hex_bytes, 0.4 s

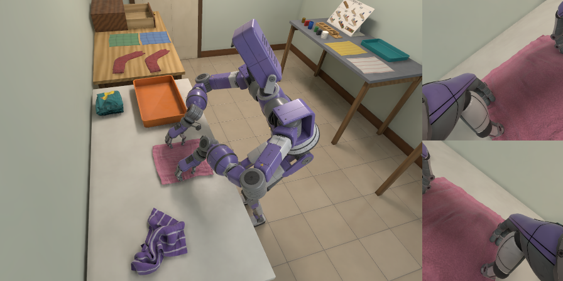R -138 1015 960, 0 100 0, -95 0 -32, 47, tips 15 15 124, 21 78 125, 4 78 125, -13 78 122. L -72 1015 763, 0 100 0, 95 0 32, 48, tips 14 -16 125, 21 -78 125, 4 -78 126, -12 -79 122. Base. Camera 1034, 4 71 70, 100 -5 0

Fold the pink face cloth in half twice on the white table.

8008028378008008008158008008008008008008008008008008008008007FC83B8008008007EB80B8027F3800800800800800800800800800800800800
